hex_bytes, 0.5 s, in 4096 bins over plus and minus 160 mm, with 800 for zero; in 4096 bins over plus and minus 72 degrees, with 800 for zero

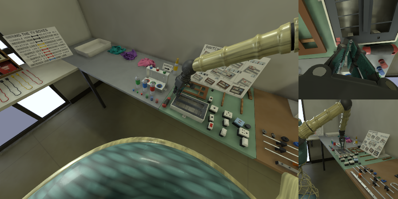R 208 544 515, -8 99 11, -83 0 -56, 8. Base. Camera 602, 0 77 63, 100 0 0

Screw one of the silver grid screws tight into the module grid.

8737387F98D3803E3BFF48008007FF
